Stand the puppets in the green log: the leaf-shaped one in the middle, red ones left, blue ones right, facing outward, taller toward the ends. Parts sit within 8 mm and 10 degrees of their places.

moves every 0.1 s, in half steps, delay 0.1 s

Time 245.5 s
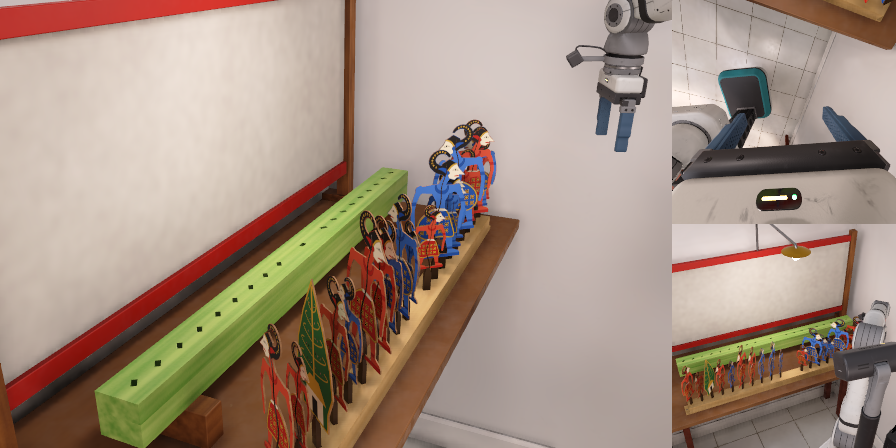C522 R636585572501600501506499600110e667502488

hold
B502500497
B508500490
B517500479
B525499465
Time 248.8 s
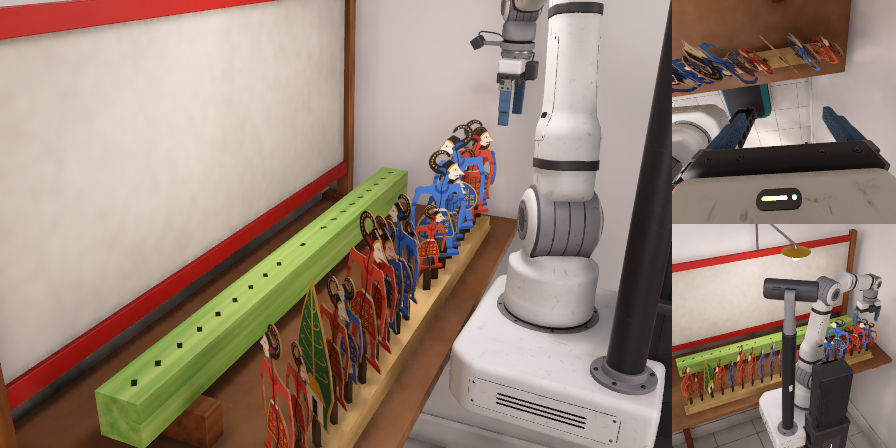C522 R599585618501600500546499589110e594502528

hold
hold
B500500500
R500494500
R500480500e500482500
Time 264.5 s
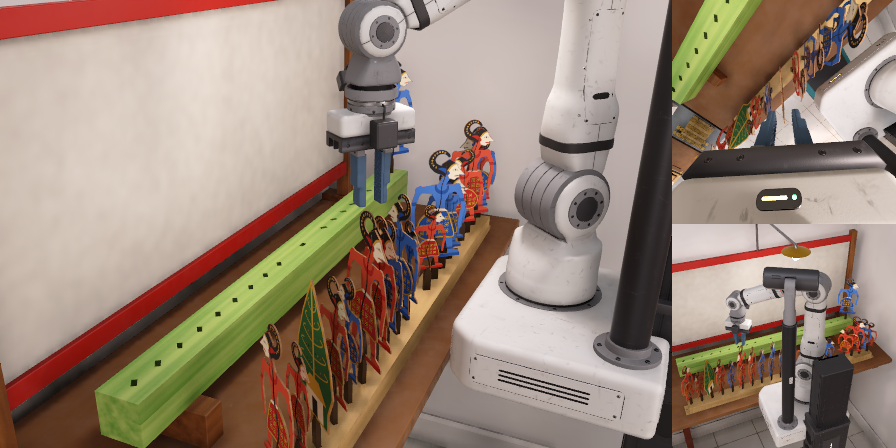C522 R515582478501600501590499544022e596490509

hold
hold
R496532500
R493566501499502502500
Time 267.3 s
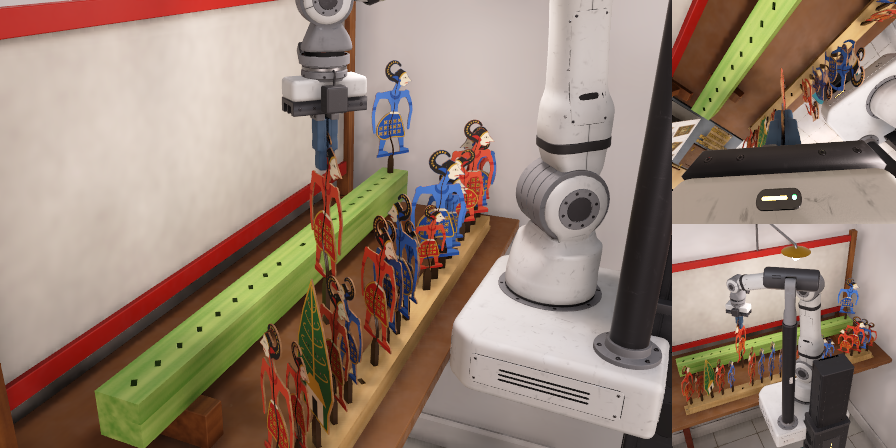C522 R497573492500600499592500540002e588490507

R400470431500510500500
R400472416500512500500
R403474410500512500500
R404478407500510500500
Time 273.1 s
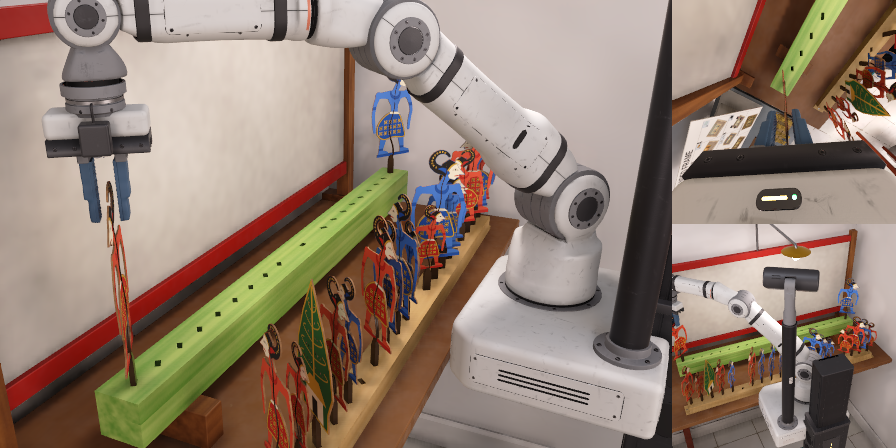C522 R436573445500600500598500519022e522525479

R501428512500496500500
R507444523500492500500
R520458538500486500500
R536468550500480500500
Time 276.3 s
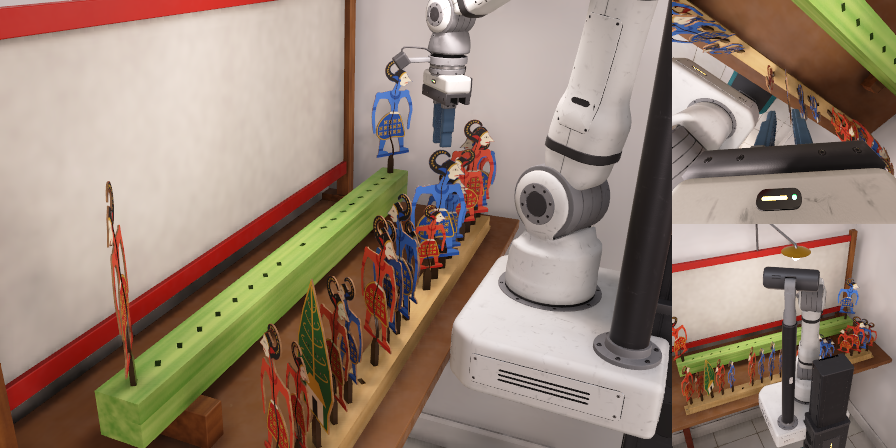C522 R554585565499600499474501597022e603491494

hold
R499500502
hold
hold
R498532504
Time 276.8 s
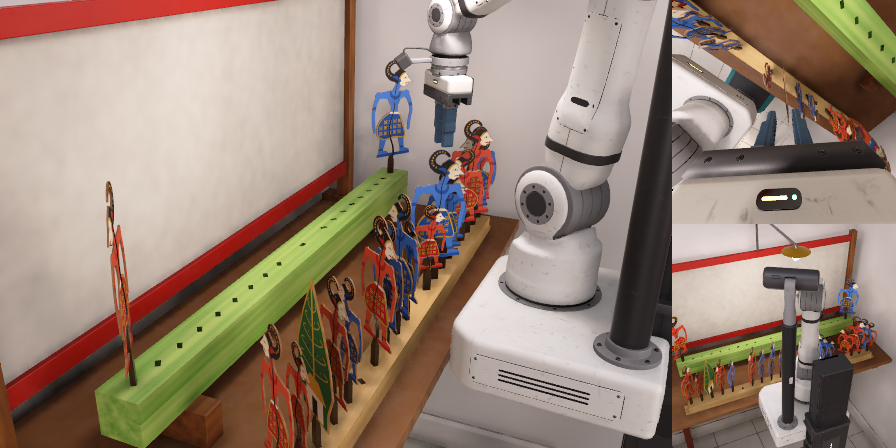C522 R555585566500600500473500596022e603491494

R499564506
R500580504498500499500
R500574500
R502546496
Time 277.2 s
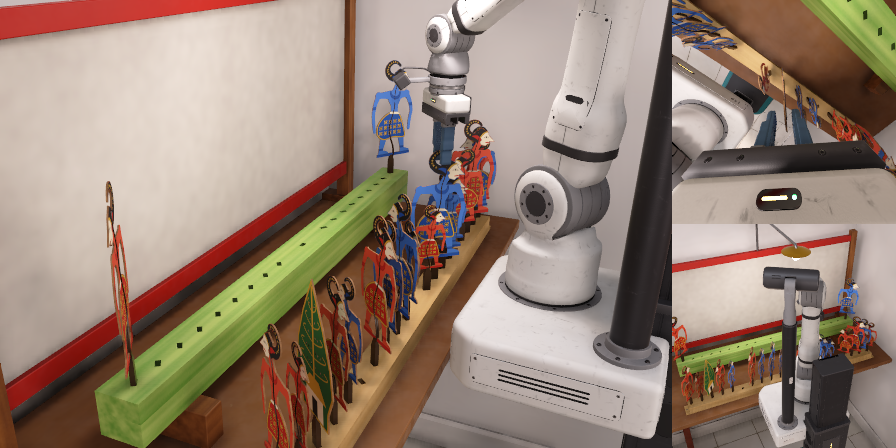C522 R555594567500600500473500596022e599490500

hold
hold
hold
hold
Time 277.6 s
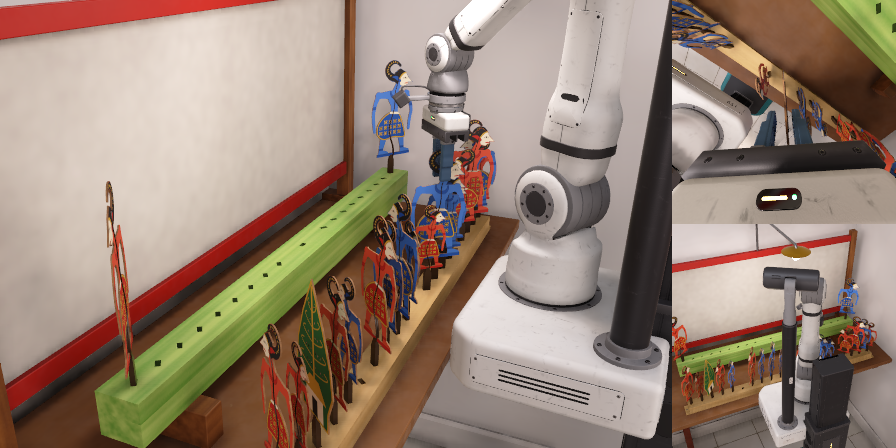C522 R555602567500600500473500596022e597490503

hold
R500500500500500500478
hold
hold
hold
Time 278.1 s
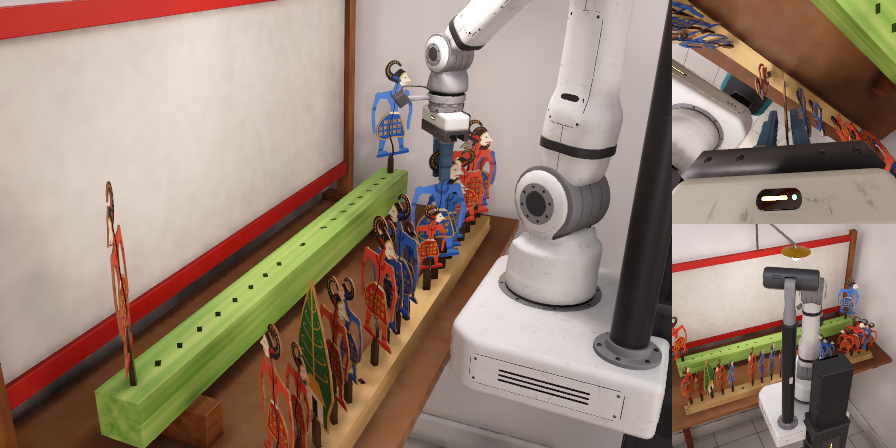C522 R555602567500600500473500596018e597490503

hold
hold
R500492500
R500478500
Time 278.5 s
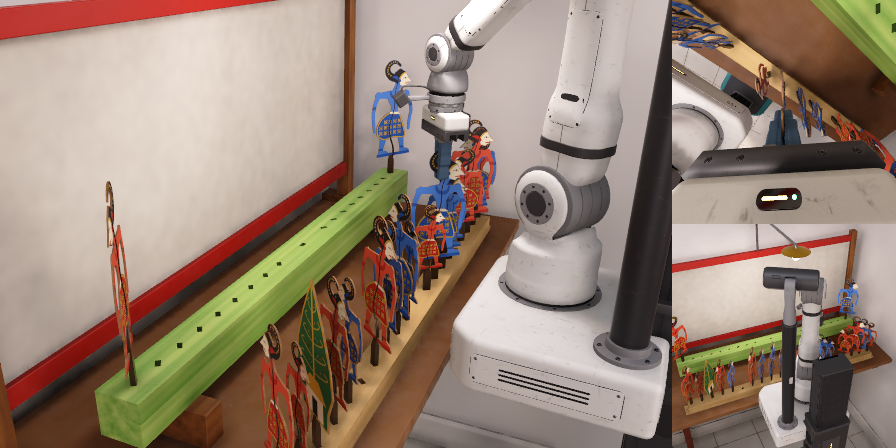C522 R555602567500600500473500596002e597490503

R502456501
R503434499
R488424497
R463428489
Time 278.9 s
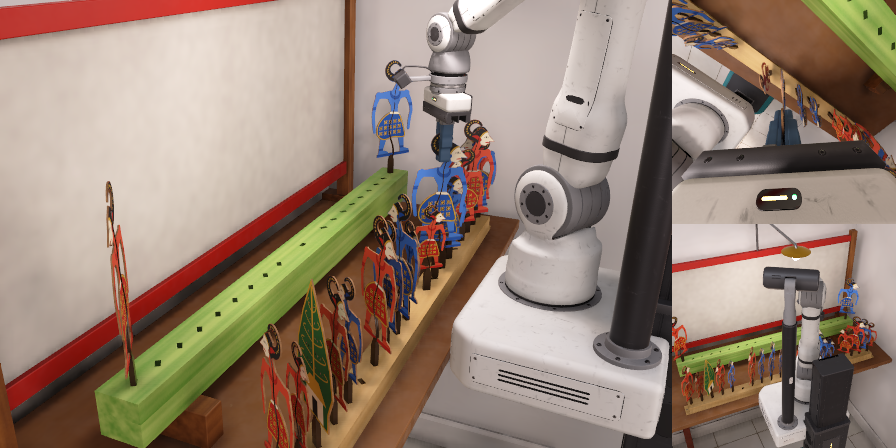C522 R555591567500600500473500596002e600490498

R432442486
R406454485500498500500
R400464497
R414472519499496502500
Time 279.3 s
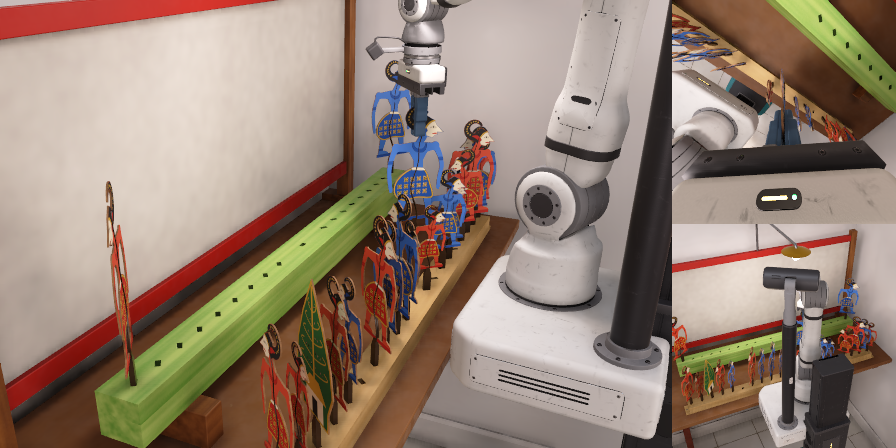C522 R540579564501600501472500596002e602490499

R442476553499494502500
R470476583499492502500
R490474608500492500500
R503476621500492500500
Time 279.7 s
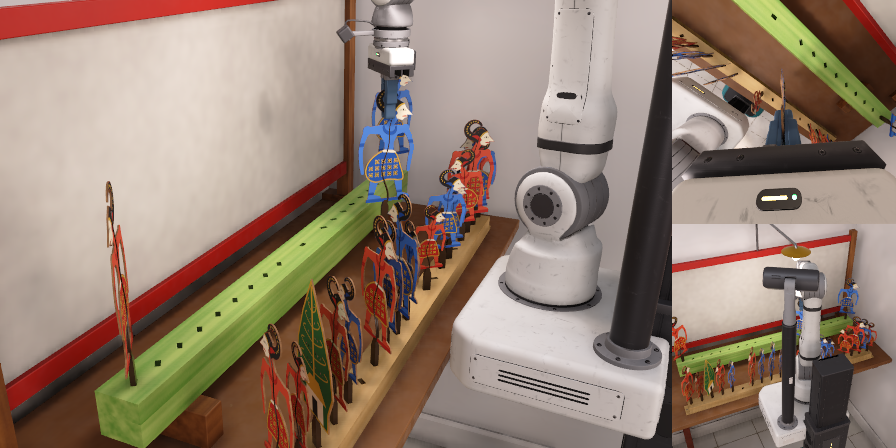C522 R529573577500600499468501595002e592490510

R510478626502490501500
R515478628502490501500
R515478628503490499500
R514482630503490499500
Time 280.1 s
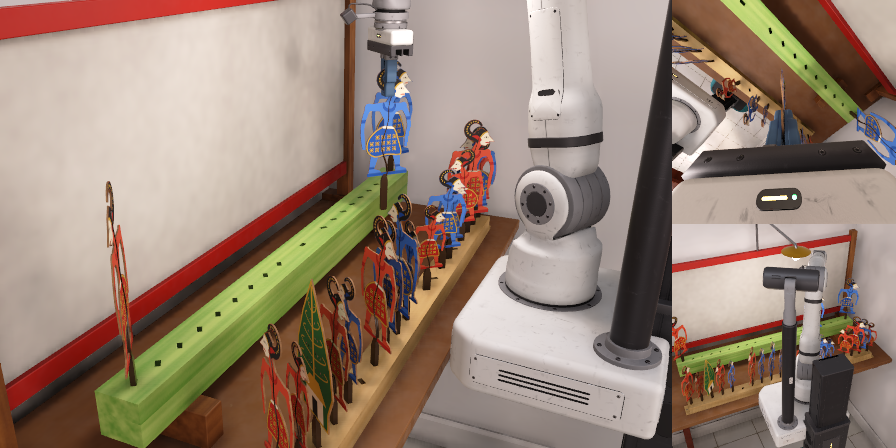C522 R532568604500600499462501592002e582492525

R512486631502490501500
R510490630502492501500
R510496630500492500500
R508500630500490500500
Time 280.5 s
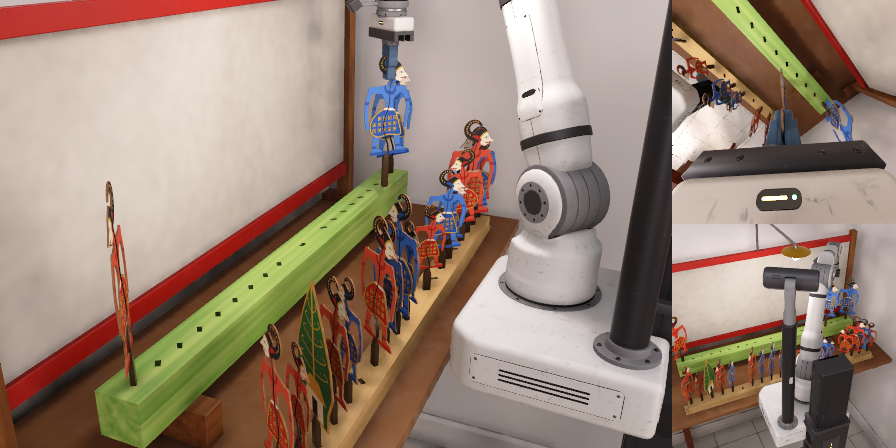C522 R534566631500600500456500590002e575498545

R508508625502490501500
R506514611503492499500
R504516586503494499500
R502512558
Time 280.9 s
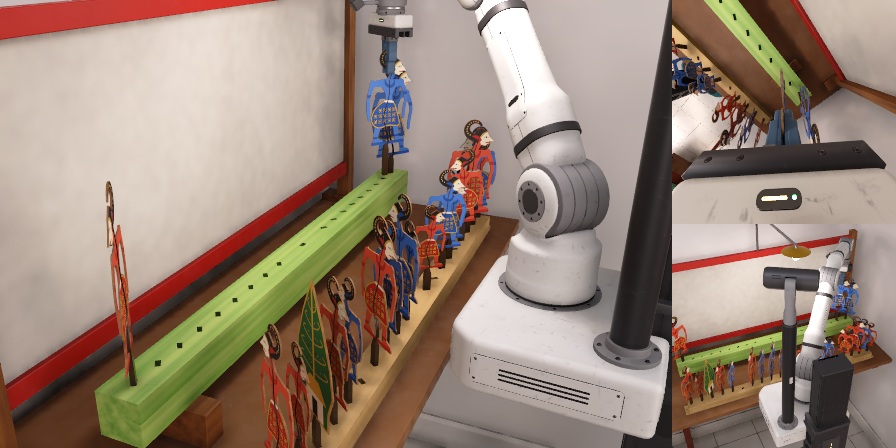C522 R536568656500600499450501586002e570512567

R503506532502498501500
hold
hold
hold
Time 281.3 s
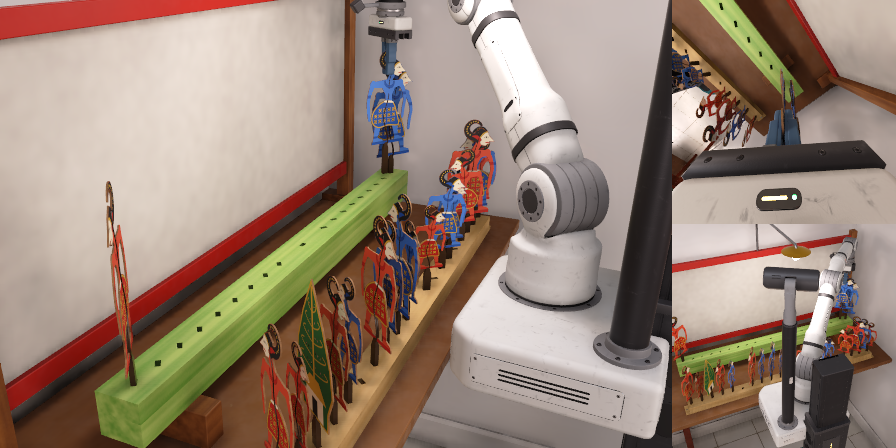C522 R536569662500600500449500586002e568519575

hold
hold
R498500495
R498502490
R499502488
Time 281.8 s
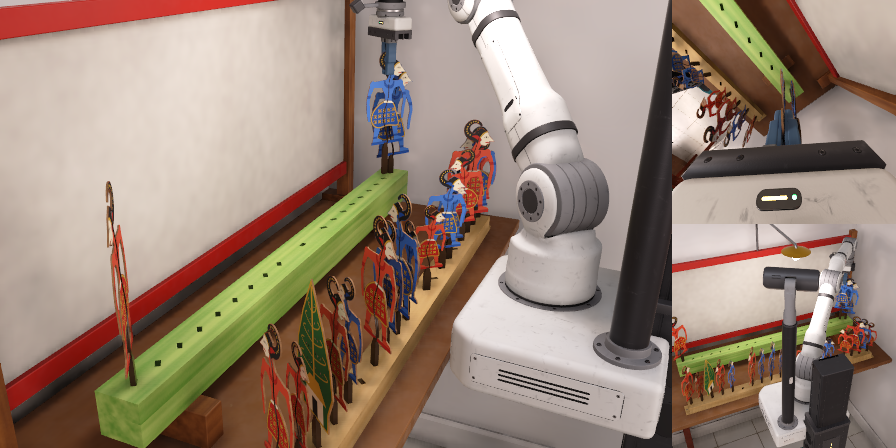C522 R536569661500600500449500586002e568518574

R499502488
R500502491
R499504493
R499508497
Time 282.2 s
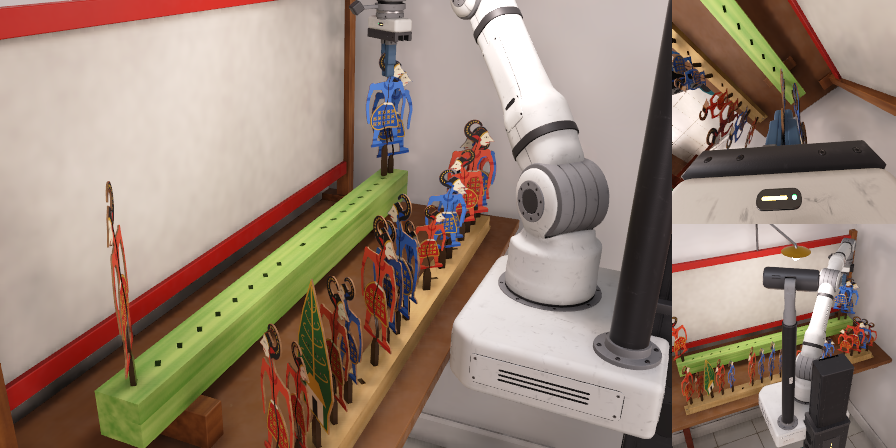C522 R536570659500600500449500586002e569516572

R500510500
R500512500
R500512500
R500512500
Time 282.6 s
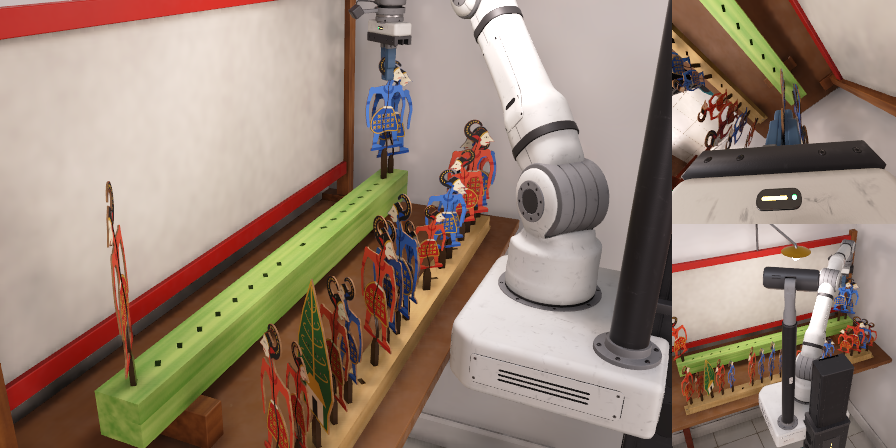C522 R536572659500600500449500586002e569516572

R500512500
R500510500
R500510500
R501512498
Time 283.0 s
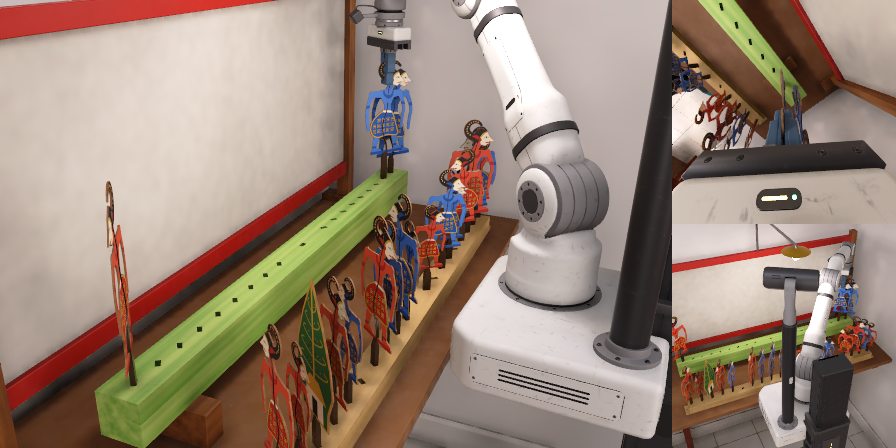C522 R536574659500600500449500586002e569516572

R501512498
R500510500
R502510501
R502512501
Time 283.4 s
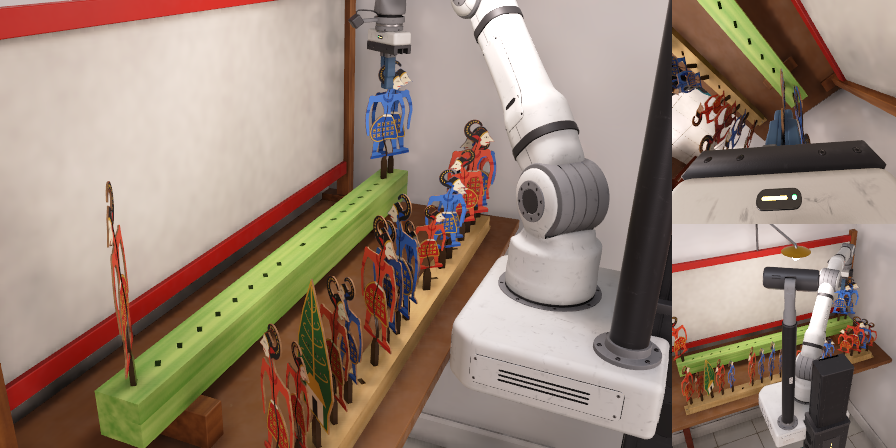C522 R536577659500600500449500586002e569516571

R500510500
R500508500
hold
hold
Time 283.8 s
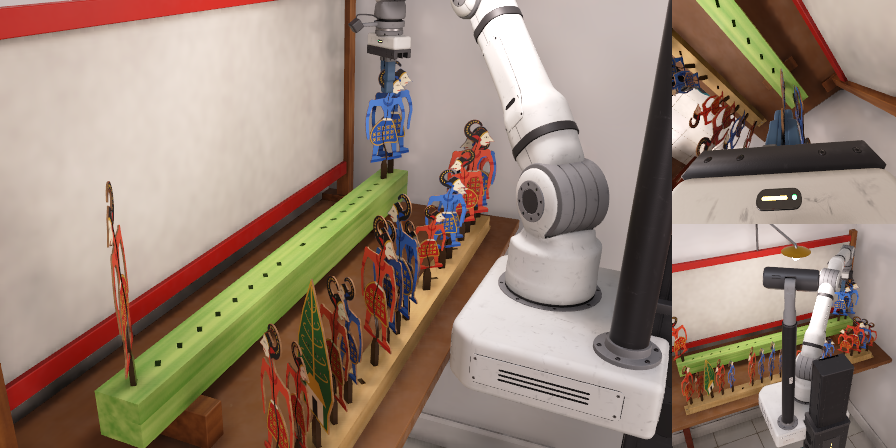C522 R536579659500600500449500586002e569516572

hold
R500500500500500500520
hold
hold
hold
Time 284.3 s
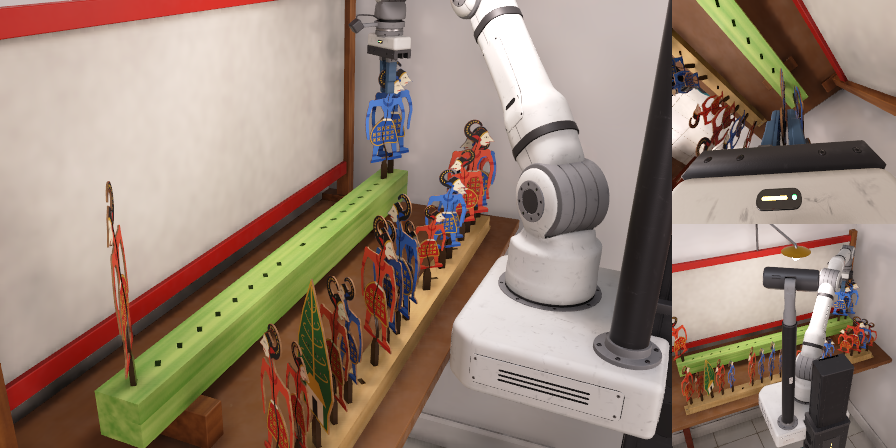C522 R536579659500600500449500586010e569516572

hold
hold
hold
hold
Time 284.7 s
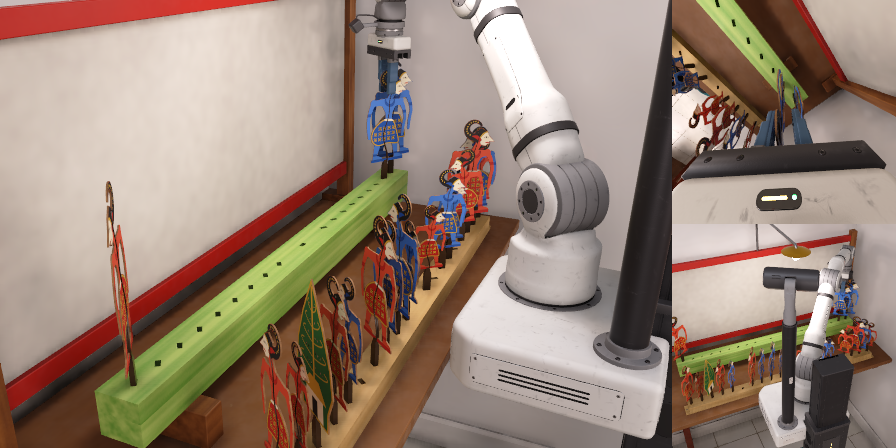C522 R536579659500600500449500586022e569516572

hold
R500486500
R500470500
R498448499
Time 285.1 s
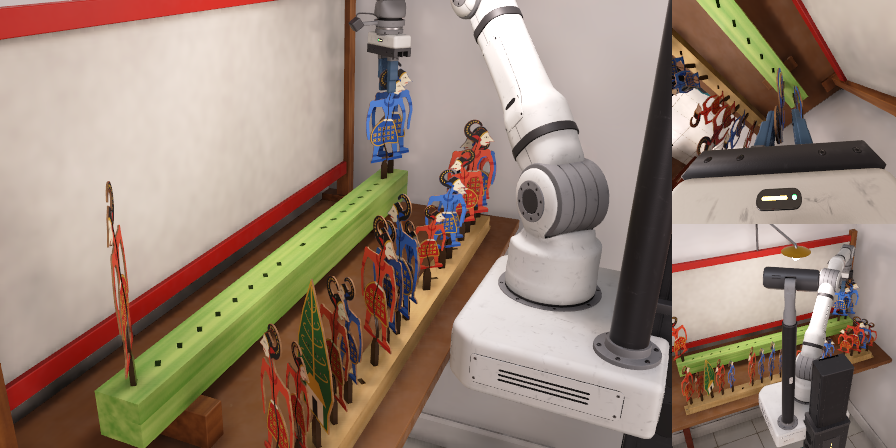C522 R536579659500600500449500586022e569516572

R496432498
R491428496
R487436490
R498454481500504500500
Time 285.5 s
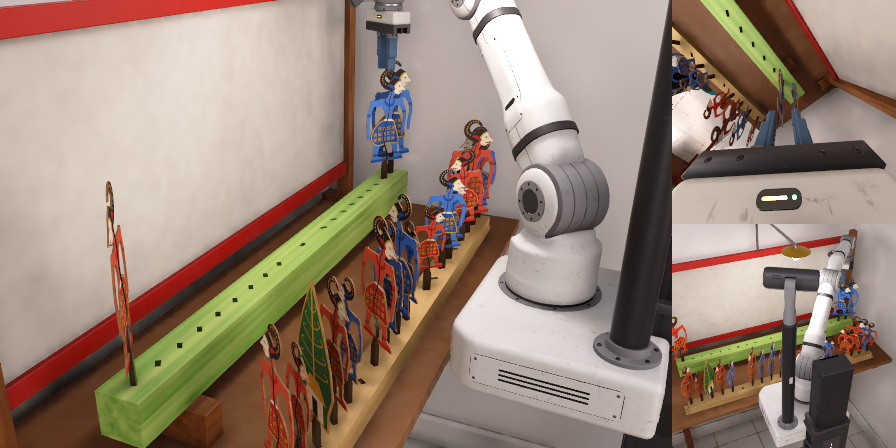C522 R534564658500600500449500586022e568516572

R517470473500506500500
R545492466500508500500
R563512459500510500500
R581534449498512499500
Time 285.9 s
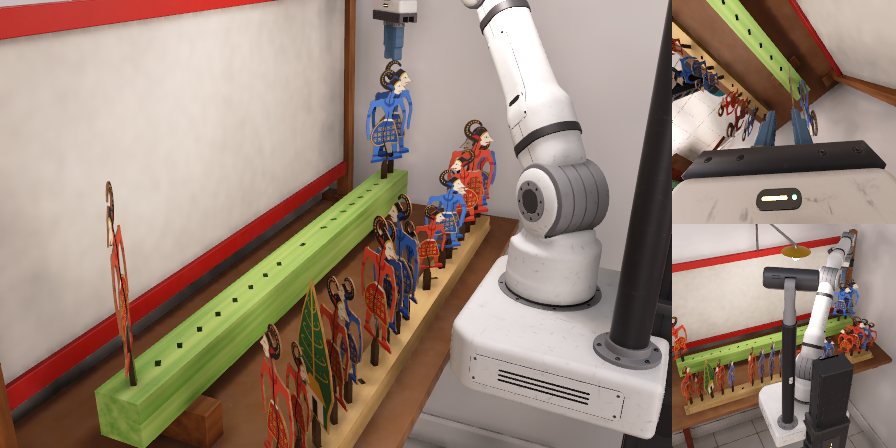C522 R540560652500600501453500588022e571511567

R590546445498514499500
R595554443500514500500
R596556445500514500500
R596556445500512500500
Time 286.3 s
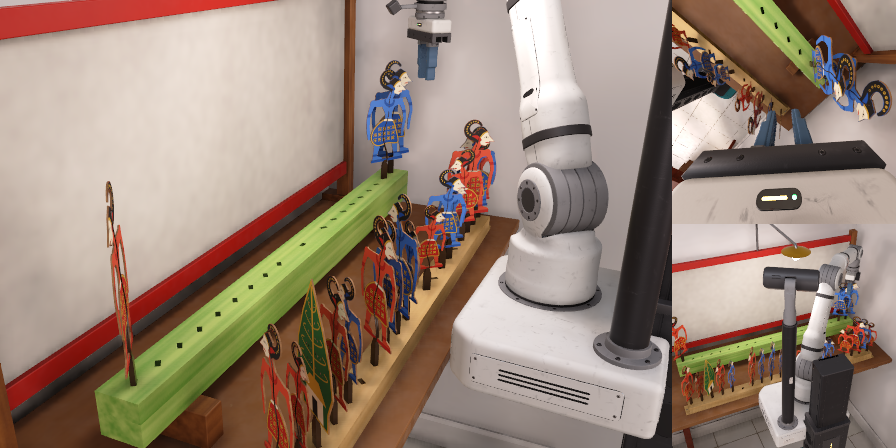C522 R556568642500600500460500592022e581501553

R593556448500512500500
R582552452498512499500
R570544458498510499500
R551532471501508498500
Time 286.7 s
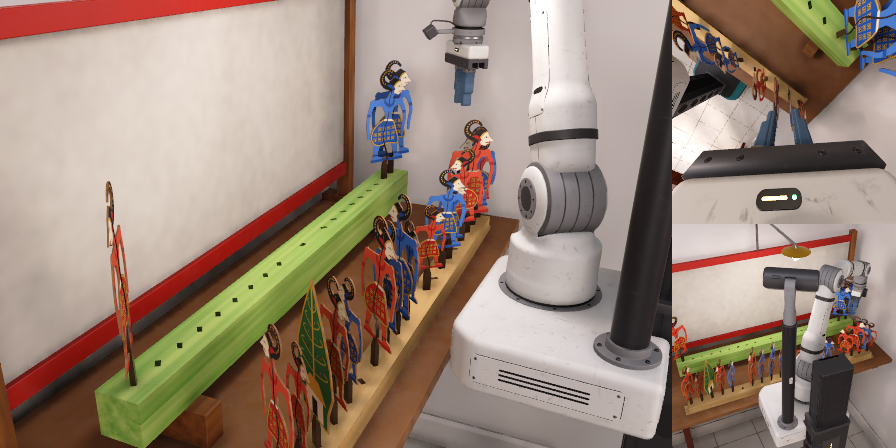C522 R575580631499600500469500595022e588496542

R533518482
R514508493
R503502499498500499500
R500500500
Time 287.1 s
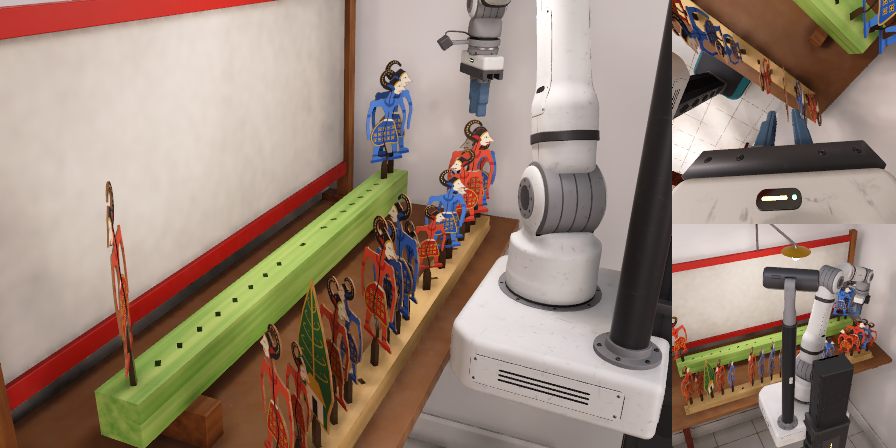C522 R583585627500600501472499596022e590494539

hold
R500504500
R499532502
R498562504
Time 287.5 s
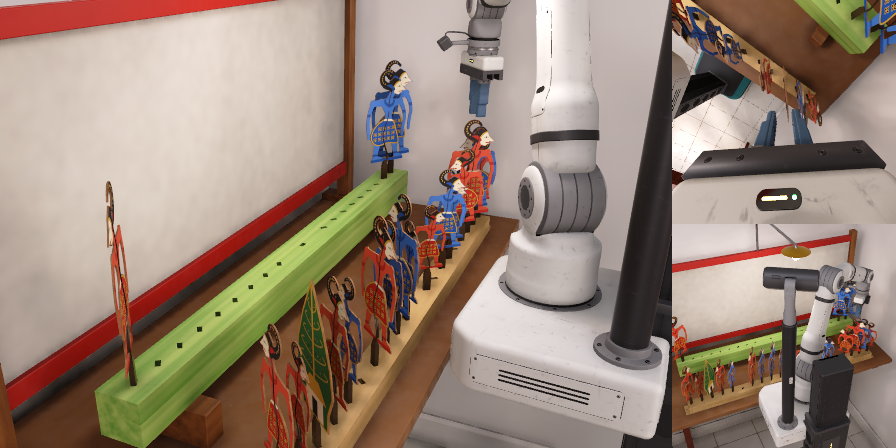C522 R583586627500600500472500596022e590495539

R498578504500502500500
R500574500
R501546498
hold
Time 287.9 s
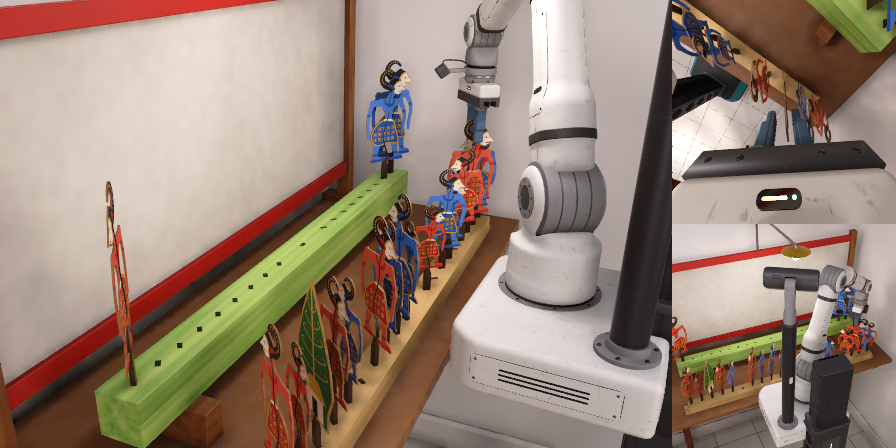C522 R583601627500600500473500596022e590497545

R501500498
hold
R500500500500500500478
hold
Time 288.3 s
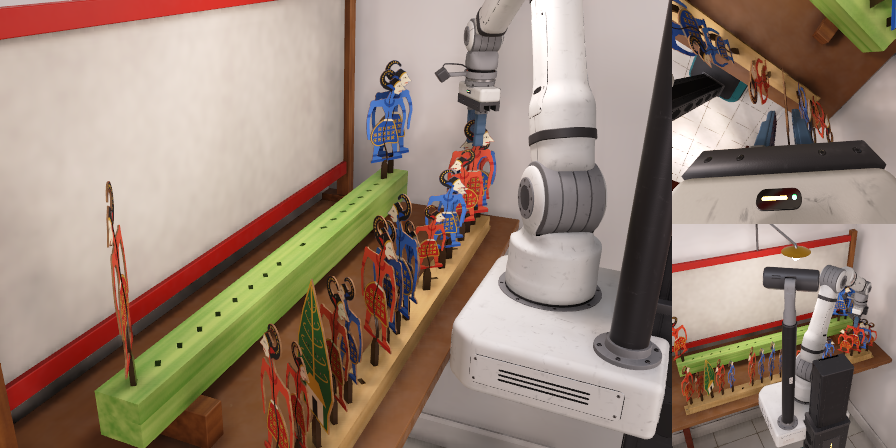C522 R583602627500600500473500596022e590497546

hold
hold
hold
hold
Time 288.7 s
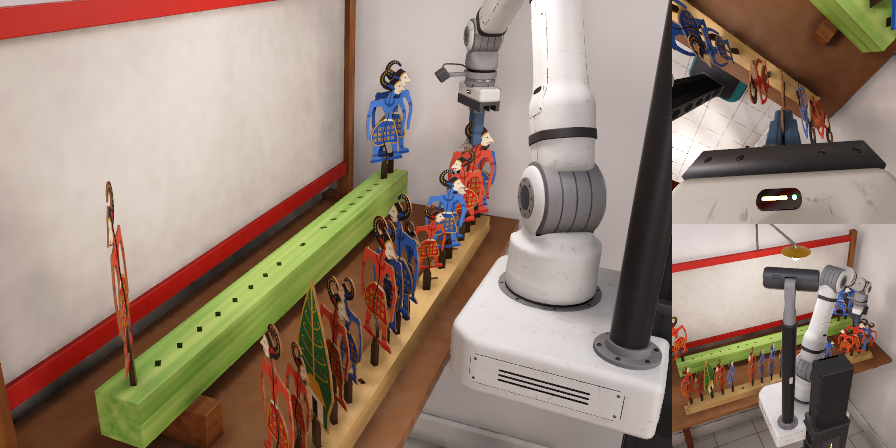C522 R583602627500600500473500596002e590497546

R500498500
R500484500
R500466500
R502442501
R497422501
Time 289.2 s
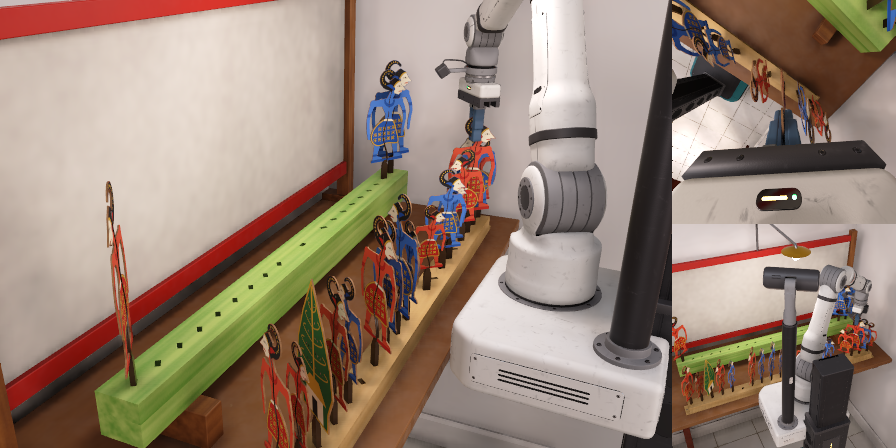C522 R583598627500600500473500596002e590496545

R477424493500502500500
R448436484500504500500
R413456473500510500500
R391472464500514500500
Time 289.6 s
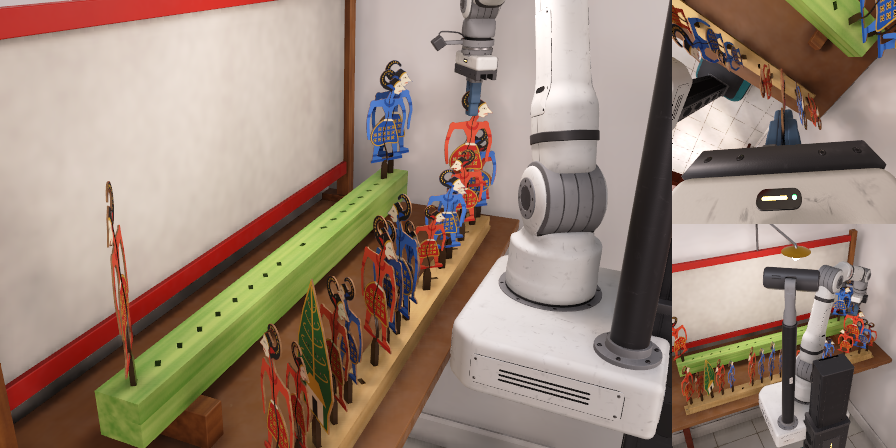C522 R578583626500600500475500597002e589494538

R380484455500514500500
R379490448499516502500
R389494431499520502500
R405494411499524502500
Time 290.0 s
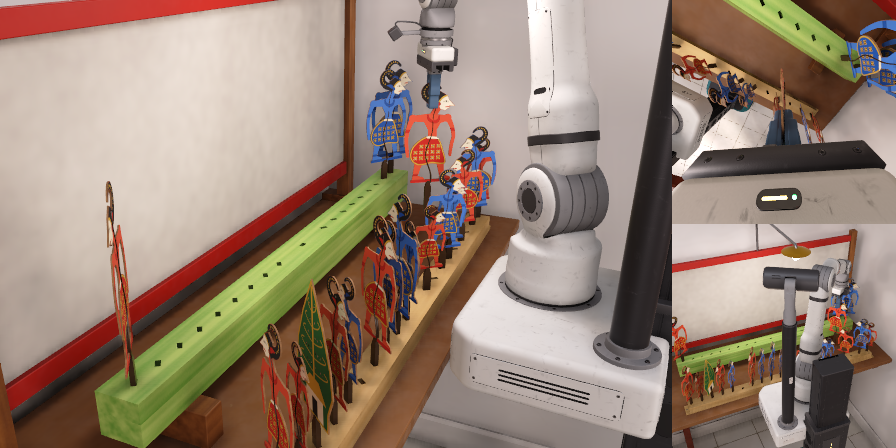C522 R554579617501600500485500599002e584493533

R423494396499528502500
R437496385499530502500
R446496380498530499500
R449496377498530499500
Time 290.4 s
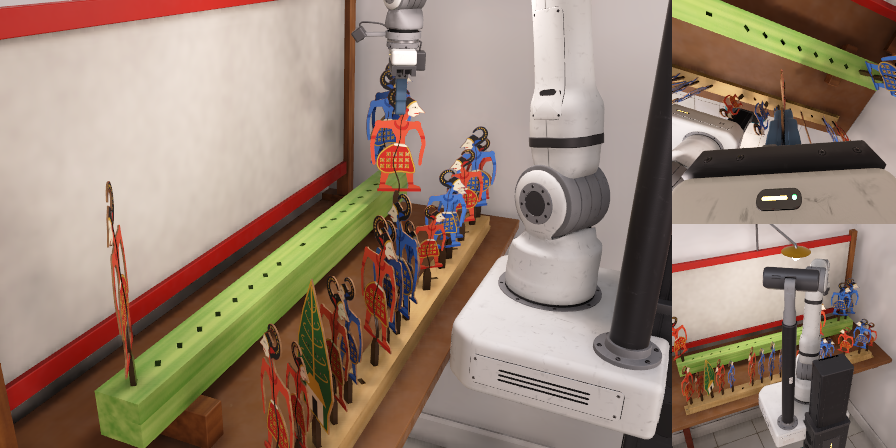C522 R536578596500600501504499600002e585491521

R450498375497530501500
R450498375497530501500
R452496376497530501500
R452496376498530499500
